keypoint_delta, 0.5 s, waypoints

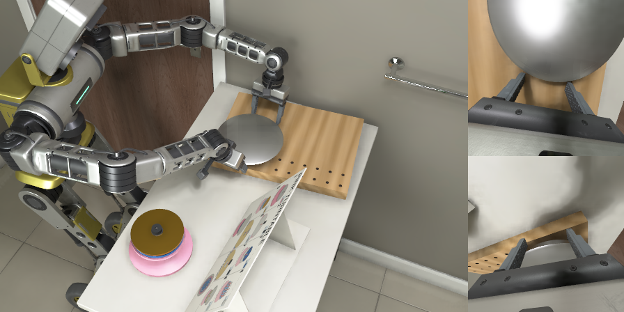R -15 1250 999, 22 90 38, -87 1 49, 79. L 99 1249 1202, -12 97 -21, -87 0 49, 80. Base. Camera 1307, -1 77 64, 100 1 0

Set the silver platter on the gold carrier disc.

R506502510499499500499500500 L494502489500501503499500501
